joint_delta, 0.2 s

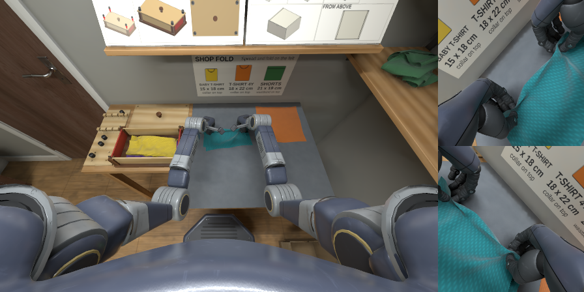R joints -8 27 3 59 7 -50 -14, 603 -121 13, 0 0 -100, 96 27 0, 0, tips 17 48 117, 20 60 123, 4 60 122, -12 64 122, -27 66 109. L joints -29 28 23 58 -5 -47 -9, 593 47 13, 2 -1 -100, -96 28 -2, 3, tips 17 -44 119, 20 -58 123, 4 -64 124, -12 -65 122, -28 -67 109. Torso joints 660. Base. Head 0 60. Camera 100 0 724, 50 0 -87, 0 -100 0

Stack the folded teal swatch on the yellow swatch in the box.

R500493500510500497501500t502514494i500487496m501495500r500496500l500496500 L499496500506502500500497t503482490i500512496m500508498r500504500l501505500 B500500500
